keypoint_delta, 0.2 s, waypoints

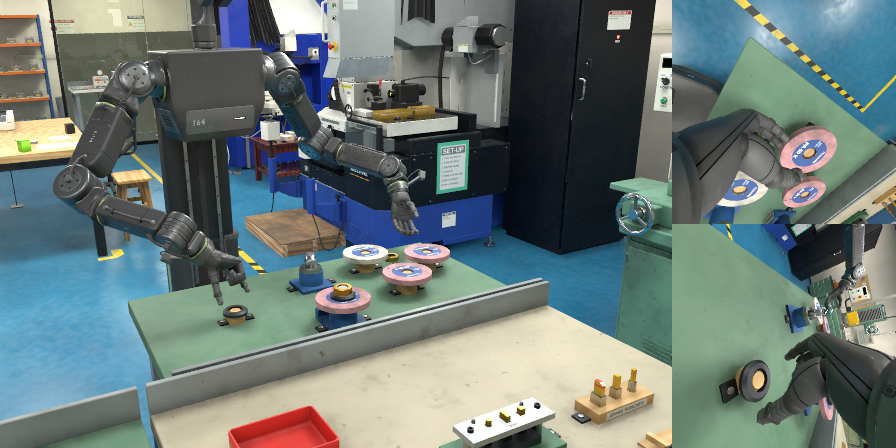R -250 581 1342, 33 91 -24, 58 1 81, 50, tips 13 -3 105, 12 83 106, 5 36 62, -8 34 55, -18 33 50. L 215 543 1735, 25 17 -95, 4 -98 -17, 38, tips 13 -15 105, 18 -66 106, 3 -66 105, -10 -64 102, -23 -66 91. Base. Camera 1498, -1 30 95, 100 2 0

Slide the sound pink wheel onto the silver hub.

R500500500503500504497500497t500500500i501499500m500500500r500500499l500500500 L500531498500509501501493498t500498500i500505500m500504500r500503500l500502500 B500500500
